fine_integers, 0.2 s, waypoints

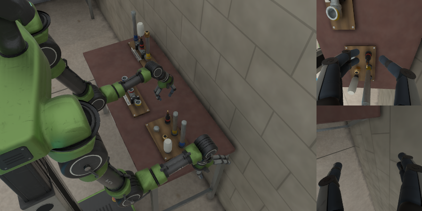R 580 -238 948, 55 -10 -83, 82 -13 56, 126, tips 0 -75 146, 12 74 147, -12 74 147. L 610 278 917, -5 1 -100, 99 -15 -5, 45, tips 0 32 145, 12 -31 147, -12 -31 147. Base. Camera 95 -645 2129, 29 56 -78, 88 -47 -1
57988,-23807,94819,20055,17079,5060,12610,0,-7485,14559,1151,7367,14672,-1151,7367,14673,61047,27799,91716,-23538,-20239,481,4505,0,3154,14532,1152,-3061,14654,-1151,-3060,14653,0,0,0

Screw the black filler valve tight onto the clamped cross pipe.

58046,-23594,94797,20044,17085,5031,12610,0,-7483,14560,1152,7360,14675,-1151,7360,14675,61095,28004,91582,-23543,-20250,515,4537,0,3182,14536,1151,-3006,14682,-1152,-3006,14682,-2219,-3297,-351
